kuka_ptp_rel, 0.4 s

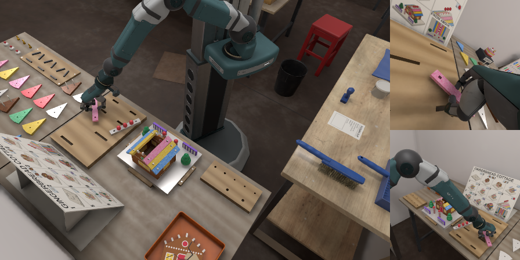R joints 104 54 89 0 0, -79 -638 32, 1 0 -100, -24 -97 0, 9, tips 18 30 106, 18 63 108, 7 44 65. Torso joints 632. Base. Camera 788 -723 941, -49 36 -79, 52 85 7

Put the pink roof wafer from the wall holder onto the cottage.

PTP_REL {A1 -3.90, A2 -5.86, A3 3.31, A4 9.17, A5 14.89}
GRIP(0.0)
SET_middle({middle_x 0.0, middle_y 1.1, middle_z -2.0})
